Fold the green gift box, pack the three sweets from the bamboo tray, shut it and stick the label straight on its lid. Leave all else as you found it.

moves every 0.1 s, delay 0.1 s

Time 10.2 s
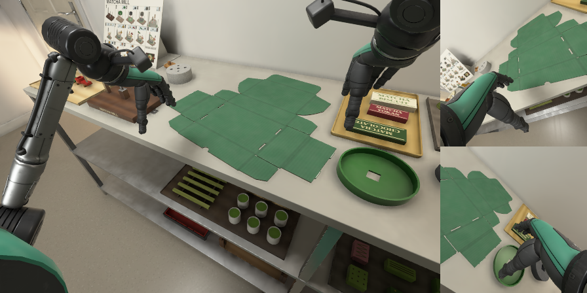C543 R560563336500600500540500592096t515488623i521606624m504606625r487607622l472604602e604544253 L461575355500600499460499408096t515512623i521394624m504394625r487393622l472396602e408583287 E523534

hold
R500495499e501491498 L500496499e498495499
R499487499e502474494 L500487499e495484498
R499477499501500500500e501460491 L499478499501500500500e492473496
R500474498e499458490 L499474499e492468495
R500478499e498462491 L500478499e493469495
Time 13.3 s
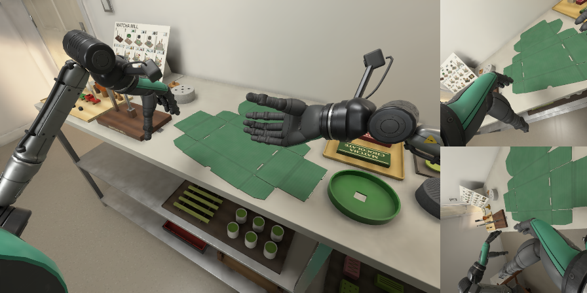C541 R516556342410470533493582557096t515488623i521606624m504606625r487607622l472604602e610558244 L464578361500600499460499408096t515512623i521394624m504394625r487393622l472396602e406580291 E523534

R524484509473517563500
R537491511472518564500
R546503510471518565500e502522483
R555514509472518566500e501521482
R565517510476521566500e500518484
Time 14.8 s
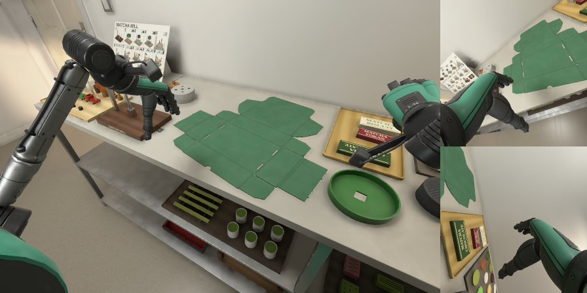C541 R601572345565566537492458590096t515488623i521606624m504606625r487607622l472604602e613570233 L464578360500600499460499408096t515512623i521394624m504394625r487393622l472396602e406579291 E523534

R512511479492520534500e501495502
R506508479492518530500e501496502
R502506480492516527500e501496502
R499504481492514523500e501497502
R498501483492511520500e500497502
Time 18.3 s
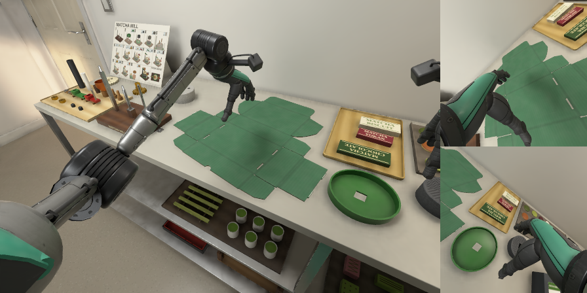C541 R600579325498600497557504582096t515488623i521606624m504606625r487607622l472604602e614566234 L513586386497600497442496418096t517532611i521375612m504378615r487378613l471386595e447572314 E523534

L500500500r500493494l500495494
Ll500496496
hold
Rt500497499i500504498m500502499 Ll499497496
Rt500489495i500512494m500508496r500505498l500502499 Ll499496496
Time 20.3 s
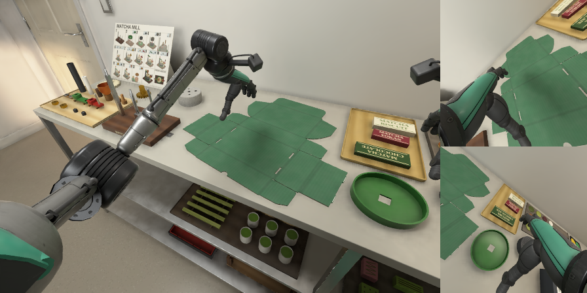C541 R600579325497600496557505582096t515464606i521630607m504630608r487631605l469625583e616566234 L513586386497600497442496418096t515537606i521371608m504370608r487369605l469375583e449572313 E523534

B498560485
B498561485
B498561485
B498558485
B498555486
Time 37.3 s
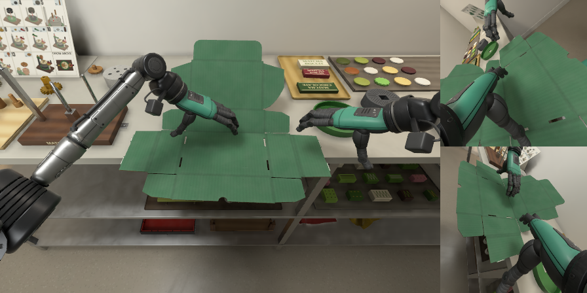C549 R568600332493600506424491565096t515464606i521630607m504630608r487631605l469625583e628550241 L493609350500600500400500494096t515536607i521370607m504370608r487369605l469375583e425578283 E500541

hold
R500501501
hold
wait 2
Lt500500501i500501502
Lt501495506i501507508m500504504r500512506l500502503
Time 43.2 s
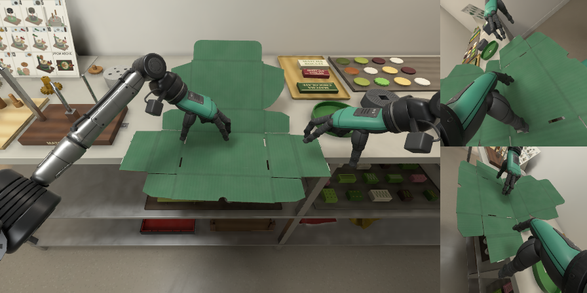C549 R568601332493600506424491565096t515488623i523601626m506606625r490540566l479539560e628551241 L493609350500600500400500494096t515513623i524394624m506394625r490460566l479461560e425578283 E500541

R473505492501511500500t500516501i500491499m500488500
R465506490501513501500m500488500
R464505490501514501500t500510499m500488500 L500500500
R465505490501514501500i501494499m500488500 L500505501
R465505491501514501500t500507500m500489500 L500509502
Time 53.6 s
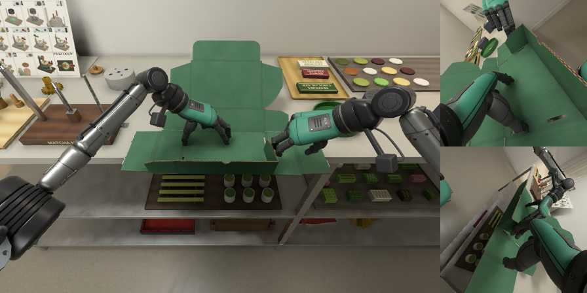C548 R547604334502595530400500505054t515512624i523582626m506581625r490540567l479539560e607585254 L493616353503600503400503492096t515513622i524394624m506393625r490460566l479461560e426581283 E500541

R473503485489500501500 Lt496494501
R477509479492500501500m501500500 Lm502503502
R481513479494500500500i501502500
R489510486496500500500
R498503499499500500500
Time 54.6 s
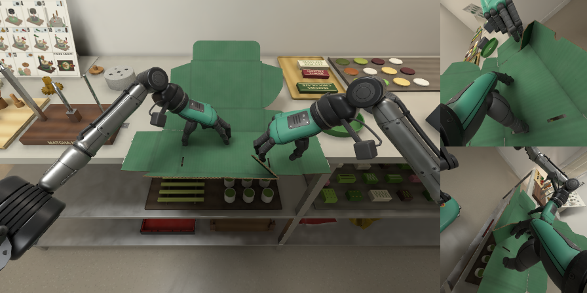C548 R539603331501598518400500506055t515512624i524582626m507582625r490540567l479539560e603586259 L493616353503600502400503492096t515513622i524394624m506393625r490460566l479461560e426581283 E500541

R528505508512501499500i500499500 Lm502504501
R534507512504504500500
R542509520494507502500
R546510525489509504500
R543509524489509504500
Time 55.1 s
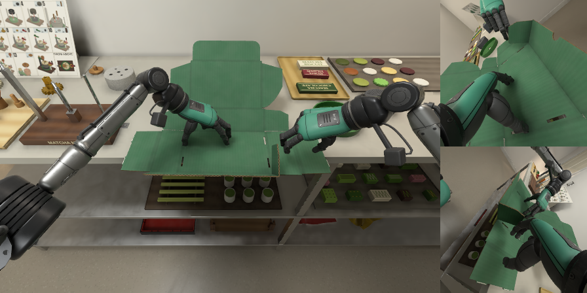C548 R559605339501597526401498513055t515512624i524582626m507582625r490540567l479539560e609583254 L493616353502600502400502492096t515513622i524394624m506393624r490460566l479461560e426581283 E500541

R527506515493505502500 Lm503504503
R510503507
hold
hold
hold
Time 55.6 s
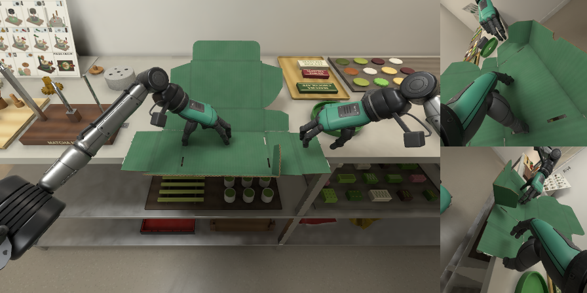C548 R569607344500598518402496519055t515512624i524582626m507582625r490540567l479539560e609582256 L493616353502600502400503492096t515513622i524394624m506393625r490460566l479461560e426581283 E500541

hold
R500502504499501501500
R500503512498506503500 Lm503504503
R501504520496511505500
R501505524495513506500
R500505524496514507500
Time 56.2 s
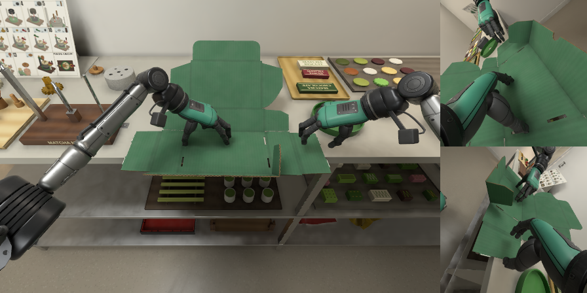C548 R569608348497599514405493529055t515512624i524582626m507582625r490540567l479539560e606582260 L493616353503600503400503492096t515513622i524394624m506394625r490460566l479461560e426581283 E500541

R500505524496514507500
R501505524496514507500
R500505524496514507500
R500505523496514507500
R501505523496514506500
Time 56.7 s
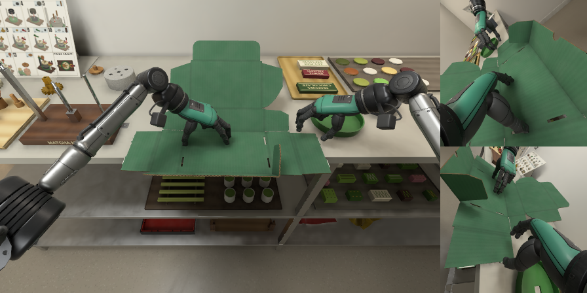C548 R568610359487599509417484553055t515512624i524582626m507582625r490540567l479539560e601583265 L493616353503600503400503492096t515514622i524394624m506394625r490460566l479461560e426581283 E500541

R501506525496513506500
R500506530497508504500
R499506534
R493506532
R485507526
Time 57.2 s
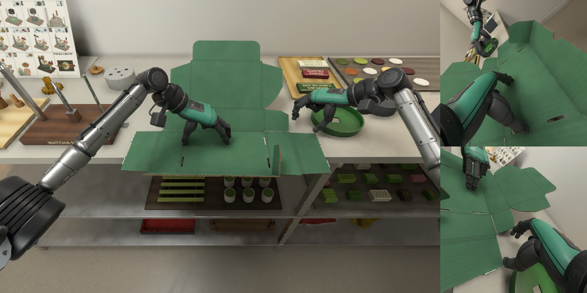C548 R568611373481598507427481566055t515512624i524582626m507582625r490540567l479539560e593579276 L493616353503600503400503492096t515514622i524394624m507394625r490460566l479461560e426581283 E500541

R476507515 Lm502503502
R471506504
R480504491501497500500
R494501482502493499500 Lt496494501
R503498481504489498500
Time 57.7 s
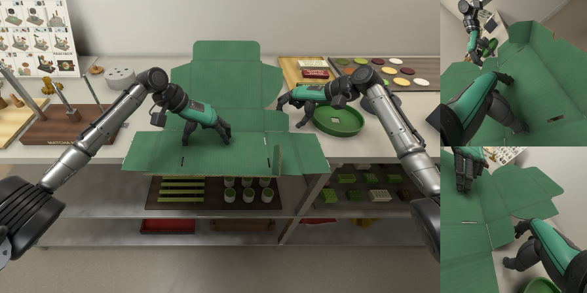C548 R557613375481598508425481563055t515512624i524583626m507582625r490540567l479539560e591582276 L493616353503600502400503492096t515513622i524394624m506393625r490460566l479461560e426581283 E500541

R503495484505485497500
R501491488506483496500
R499490490506484495500i500498500
R495489491506484493500
R492489491505485492500
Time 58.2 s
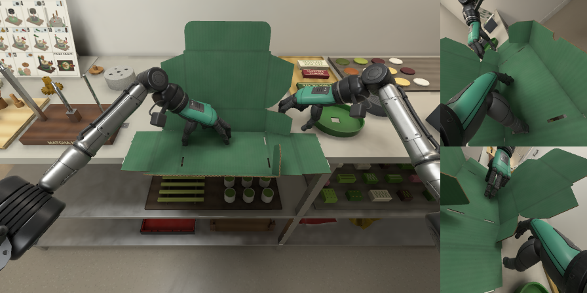C548 R558609367485598513411481542055t515512624i524582626m507582625r490540567l479539560e594582273 L493616353503600502400503492096t515513622i524394624m506394625r490460566l479461560e426581283 E500541

R489490493505485492500
R487491495505485492500
R483491497505485491500
R480493498505486491500i501501500
R474496503506491494500
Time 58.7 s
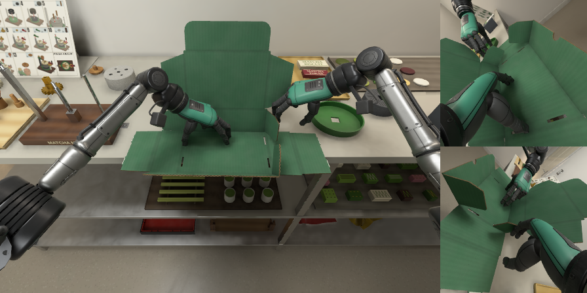C548 R552603363496598520401493515054t515512624i523580626m507581625r490540567l479539560e594579276 L493616353503600503400503492096t515514622i524394624m506394625r490460566l479461560e426581283 E500541

R470501507507495496500i500501500m500502500
R470506514506498498500
R474512520504500499500m500502500
R479519522m500502500 Lt496494501
R483523520
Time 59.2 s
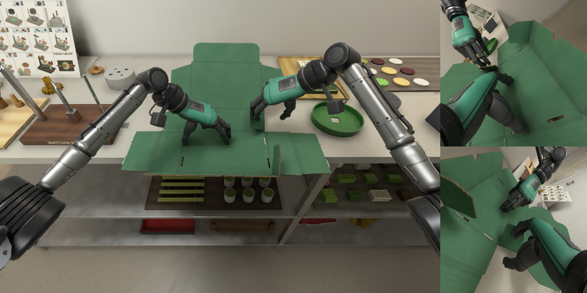C548 R538603367501595530400499505054t515512624i524581625m506581625r490540567l479539560e587579280 L493616353503600503400503492096t515513622i524394624m506394625r490460566l479461560e426581283 E500541

R490517514
R499506505m500502501
R513489491
R527479480498500501500
R539483480494501502500
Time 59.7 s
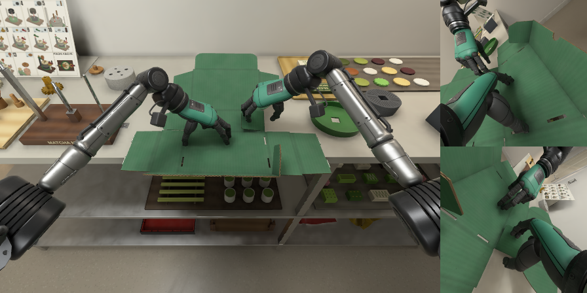C548 R536605369501595531400499505055t515512624i524582625m506583626r490540567l479539560e587579280 L493616353503600502400503492096t515513622i524394624m506393625r490460566l479461560e426581283 E500541

R546492484491502504500m500499500
R545495481494504505500
R541493474499505504500
R538492470502506504500
R535492472502505504500
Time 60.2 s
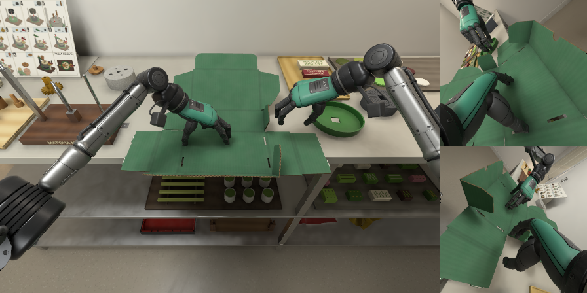C548 R558599355496597525401493512055t515512624i524582625m506582626r490540567l479539560e602581266 L493616353503600502400503492096t515513622i524394624m506394625r490460566l479461560e426581283 E500541

R522496483501503502500
R508500496
Lm503503501
hold
hold
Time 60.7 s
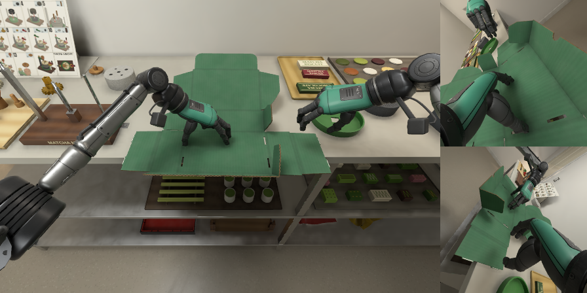C548 R565597349494596528402490515055t515512624i524582625m506582626r490540567l479539560e607581260 L493616353502600502400503492096t515513622i524394624m506393625r490460566l479461560e426581283 E500541

hold
Lm503503503
hold
hold
hold
R483493503493499499500t500495500i500506500m500505499 L499501498t499484503i500510501m501508501
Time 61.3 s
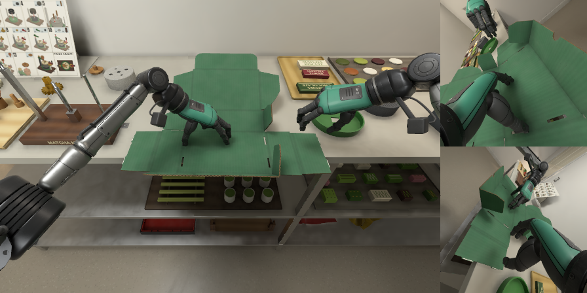C548 R565597349495596527402490515055t515512624i524582625m506582626r490540567l479539560e607581260 L493616353502600502400503492096t515513622i524394624m506393625r490460566l479461560e426581283 E500541

R464484503486498497500t500489500i500511500m500510499 L499479497t500480503i500516502m500513501
R454479503483497496500t500484500i500514500m500515500 L499458495498501502500t502482502i500515501m500512500
R453479501484497496500t500484500i500516500m500517500 L496447489500499501500t501489500i500512500m499510499
R452484499488498497500t500486498m500514500 L490452478501499500500t500493500i500509500m500511500
R452490499494499498500 L482462470502499499500t500500499i500504500m500511500
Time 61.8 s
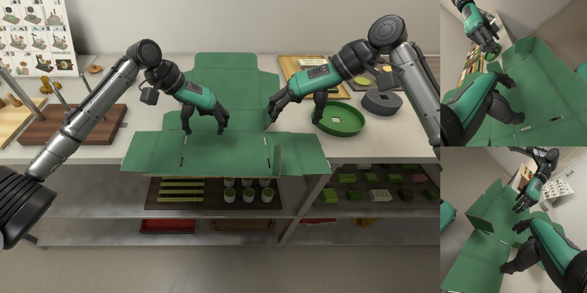C549 R543588348500600502401499513096t515491624i524602625m506603625r490540567l479539560e594575277 L491597347500600501400500492062t515490625i524415625m506410625r490460566l479461560e422576283 E500541

R451497500i500504499 L473480464503500498500t500499500i500503500m500505500
R451501500499500500500t500499500 L466495459504501497500t500501500i500501500m500500499
R455511500 L462502457504501497500t501488499i499507499m500505499r500500498l500500499
R463522500 L462503456504501497500t500499500i500501500m500502500r501500500l500499500
R478535500 L463503456504501497500t500493500i500503500m500504500r500500499l500500499
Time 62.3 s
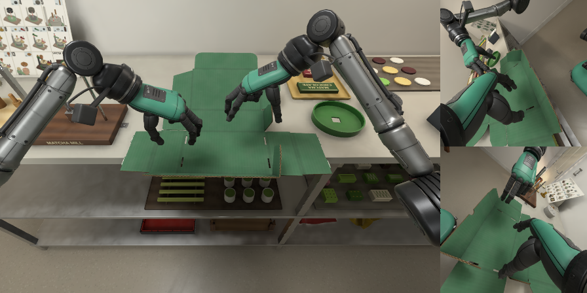C549 R521590348501600499401501512096t515488623i524606624m506606625r490540567l479539560e584575283 L476591329505600508400505492050t515485624i523421625m506418625r490460565l479461559e406580270 E500541

R491545500 L463505457504502498500t500504500i500497500m500499500r500500501l500500501
R498549500 L465513464506502498500t500503500i500498500
R498546500 L468522471509502499500
R499536500 L472534481513502500500
R499525500 L476542491516502501500
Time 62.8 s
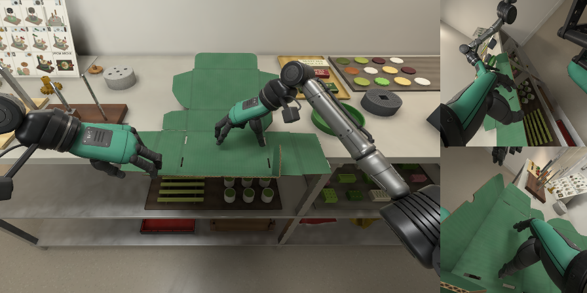C549 R517613348500600499401501512096t515488623i524606624m506606625r490540567l479539560e581583279 L458598311509597521401511496054t515487624i524418625m506418625r490460566l479461560e386576240 E500541

R500516500 L484533497512501501500
R501515499
R501517500m499501501
R501519500 L500502502
R502520500m499502502 L500502502
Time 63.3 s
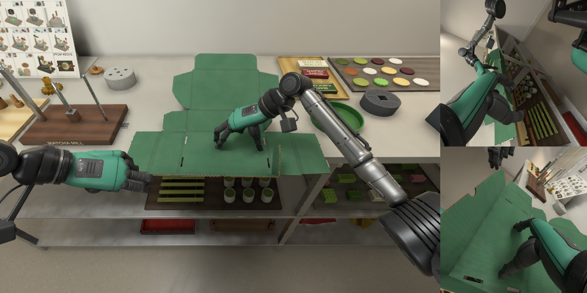C548 R516616349498600502401497512096t515486622i524606624m507605624r490540567l479539560e580585278 L453608310509593535401510499055t515488624i524418625m506418625r490460566l479461560e384576225 E500541

hold
Rm499503503
Rt501503501m499504503
hold
Rt500503501m498504502
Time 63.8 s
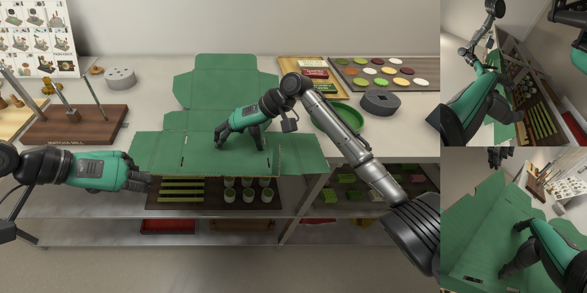C548 R516615350497600502401497512096t515487623i524606624m507605625r490540567l479539560e580585278 L453608310509593535401510499055t515488624i524418625m506418625r490460566l479461560e384576225 E500541

Rt500503501
Rm498505501 L499501505
Rt500503501m497505501 L499502506
hold
Rt500504501
Rm497506501
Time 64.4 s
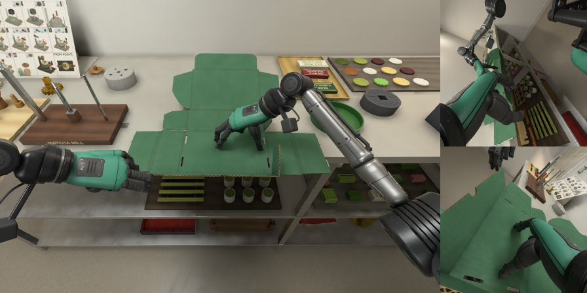C548 R516615350497600502401497512096t515487623i524606624m507605625r490540567l479539560e580585278 L453609311509593535401510499055t515488624i524418625m506418625r490460566l479461560e384576226 E500541

L500501503500500500500
L501504506505500502500
L502508510512499504500
Rm497506501 L502511512517499506500
Rt501504502 L501511514517499506500
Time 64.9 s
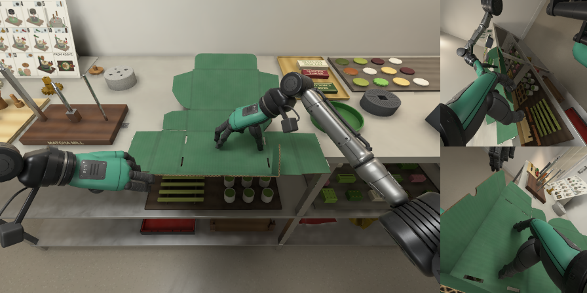C548 R516615349497600502401497512096t515487623i524606624m507606625r490540567l479539560e580585278 L453610313505589545400506499055t515488624i524418625m506418625r490460566l479461560e385578223 E500541

L499509518514499505500
L496506524510500503500
Rt501504501m497507500 L498499530503500502500
L502491534496500501500m500500501
L509485532489499500500
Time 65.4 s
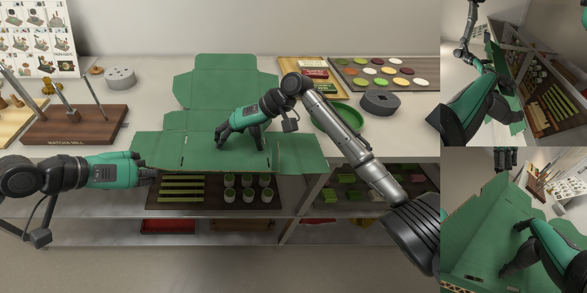C548 R516615350497600502401497512096t515488623i524606624m506606625r490540567l479539560e580585279 L453612324499580560400499499055t515488624i524418625m507418625r490460566l479461560e387581230 E500541

L516482528484499499500
L522482522481499499500m499500500
L526484516481500499500
L529488510481500499500
Rt501505501 L531493504482500499500
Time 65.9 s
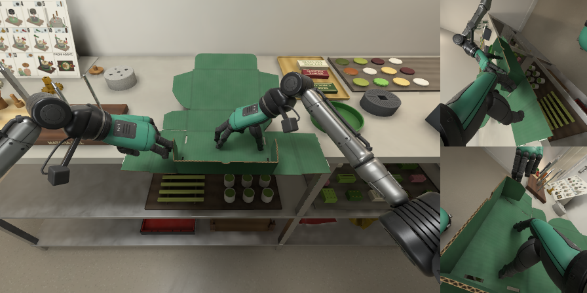C548 R516615349497600502401497512096t515487623i524606624m506606625r490540567l479539560e580585278 L461604333499593537400499498054t515488624i524418625m506419625r490460566l479461560e394583253 E500541

L529500495485500499500
Rm497507501 L527506486489500499500
Rt501505501 L523512480492500500500
L519516479494500500500
R499521500 L512514487496500499500i501498500
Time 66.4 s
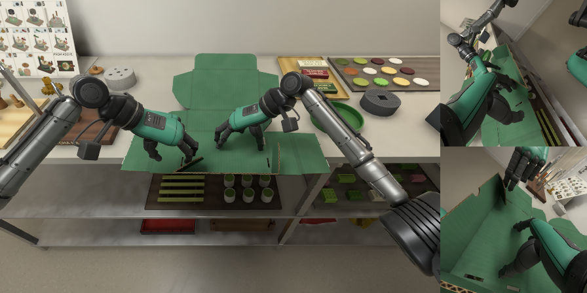C548 R517615350497600502401497512096t515488623i524606624m507607626r490540567l479539560e580585279 L477605325499599513400499499054t515488624i523420625m506418625r490460566l479461560e404586263 E500541

L504507497
Rm496506500 L492497512501500500500i501497500
L482488524504500500500
L475487528508500500500i500498500
L471493526510500500500
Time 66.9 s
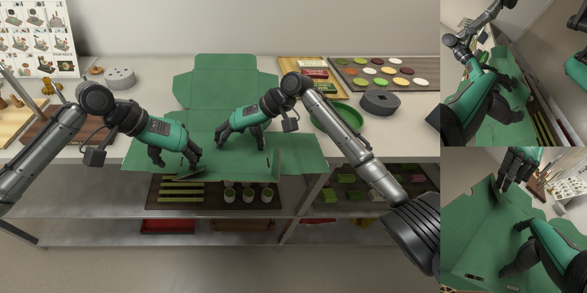C548 R516615349498600502401497512096t515488623i524606624m506607625r490540567l479539560e580585279 L476604326500599514400500499055t515488624i524417625m506418625r490460566l479461560e403585263 E500541

L471500518512500500500i500501500e487498485
L472504511513500500500
L467508514506497500500
L459511524495493498500
L455513531489491497500
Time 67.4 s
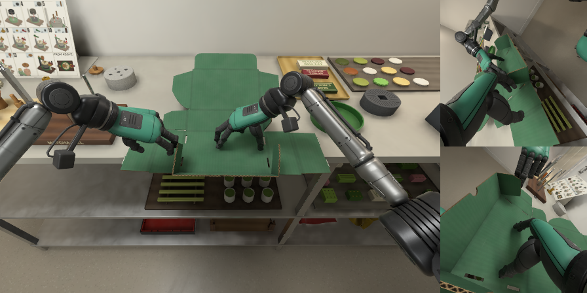C548 R517615350498600502401498512096t515488623i524606624m506607625r490540567l479539560e580585279 L461603335500595532400501497055t515488624i524418625m506418625r490460566l479461560e396583256 E500541

Rt502504500m497505500 L455512532489491497500
L469509522492494498500
L487505510496497499500
Rt502505501
Rt502505502 L500502503
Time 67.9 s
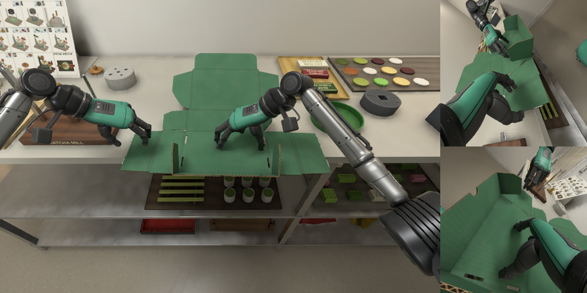C548 R517615349498600502401498511096t515487622i524606624m506607625r490540567l479539560e580585279 L444607345501598518401504485055t515488624i524418625m506418625r490460566l479461560e397581260 E500541

hold
hold
hold
Rm497506501
Rt502505501
L500503509500497499500
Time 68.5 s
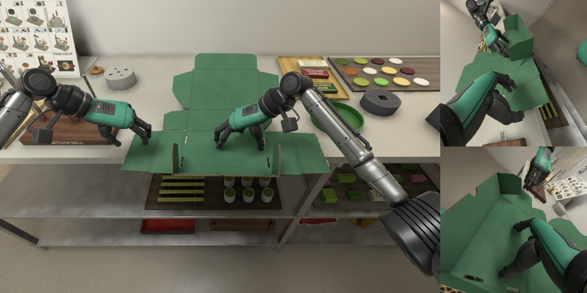C548 R516615349498600502401497512096t515487622i524606624m506606625r490540567l479539560e580585279 L444607345500598518401503484055t515488624i524418625m506418625r490460566l479461560e397581260 E500541

L499504520501490498500
Rm497506501 L499505528502485497500
Rt502505501 L500505530502484497500
L500505530502484497500
L500505531502484497500
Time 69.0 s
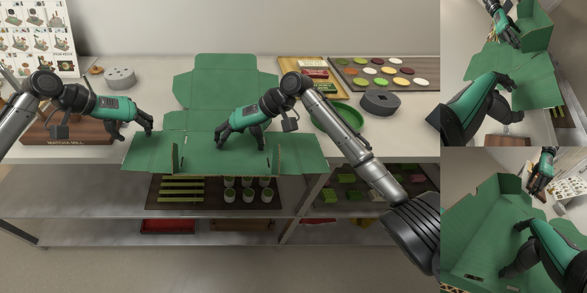C548 R516615349498600502401498512096t515488622i524606624m506607625r490540567l479539560e580585279 L444608356500598520407508465055t515488624i524418625m506418625r490460566l479461560e400582263 E500541

L500506531502483497500
L499505531502483497500
L500505530502487498500
L501506530501494499500
L502507530
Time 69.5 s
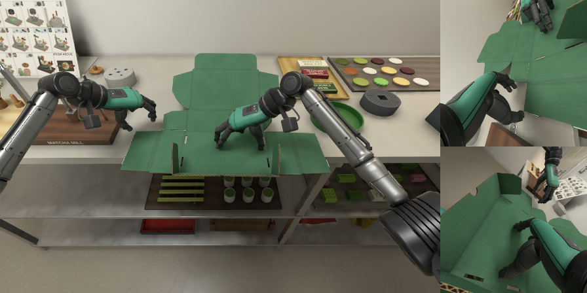C548 R516615349498600502401498512096t515487622i524606624m506607625r490540567l479539560e580585279 L444610369499597523419513443055t515488624i524418625m506418625r490460566l479461560e405583268 E500541

L503507530
L508507525500500498500
L516507517499500494500
L522507509498500491500
L524507504497499490500
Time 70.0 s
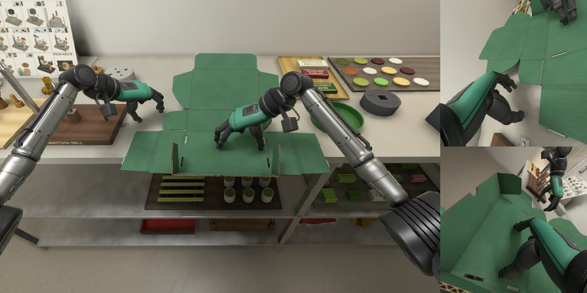C548 R516615349498600502401497512096t515487622i524606624m506607625r490540567l479539560e580585279 L450613381505597522421517442055t515488624i524418625m506418625r490460566l479461560e415581278 E500541

L518506496498501493500
L508505485500505498500
Rm497505501 L499502480501510502500
L497500482502515504500
L499499484502519506500i504508501
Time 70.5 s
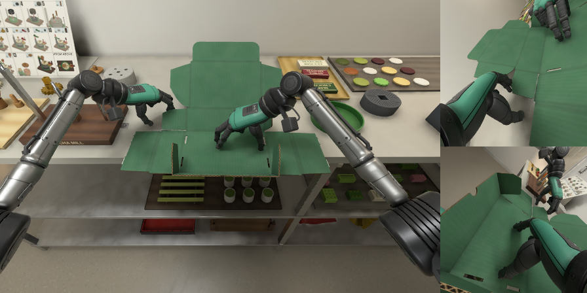C548 R516615349498600502401497511096t515487622i524606624m507606625r490540567l479539560e580585278 L456612376513597522419523446058t515488624i520412625m506418625r490460566l479461560e414584275 E500541

L503497485501521508500i505511501
L507494488500520510500i504512501
Rm496506501 L510485492501519510500i502506500
L514486495501519510500
L517488497500518509500i501500500
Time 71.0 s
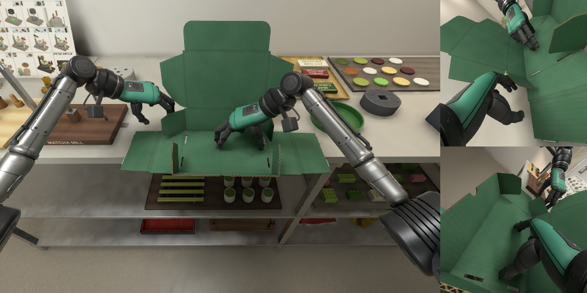C548 R516615349498600502401497512096t515487622i524606624m507606625r490540567l479539560e580585278 L459605368507597523403511479052t515488624i524423625m506418625r490460566l479461560e413579278 E500541

L522492500501515508500i500498500
L529495503504510506500i500496500
L532503508506505504500i500496500m501499500
L532512514506502501500i499496500m501496500
L528521518m501494501
